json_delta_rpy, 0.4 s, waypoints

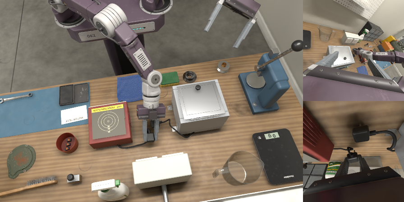R 589 72 70, 68 -16 -72, 0 98 -21, 35. L 369 379 382, 59 -59 -56, -47 -81 35, 110. Camera 898 77 1016, -45 2 -89, 15 99 -5

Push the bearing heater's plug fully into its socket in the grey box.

{"right": {"position": {"x": 8.5, "y": -7.0, "z": 19.5}, "rotation": {"roll": -26.2, "pitch": 13.5, "yaw": 31.4}, "grip": 0.00}, "left": {"position": {"x": 0.2, "y": -0.1, "z": 0.0}, "rotation": {"roll": 0.1, "pitch": 0.0, "yaw": 0.0}}}
